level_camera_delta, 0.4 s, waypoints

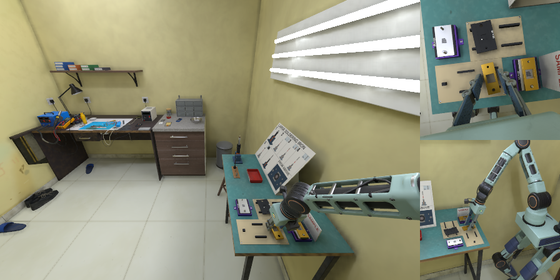R 277 614 413, 4 94 33, 99 -9 13, 44. Base. Camera 1452, 0 45 89, 100 0 0

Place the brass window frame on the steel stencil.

R500502500500500501483 B500500500
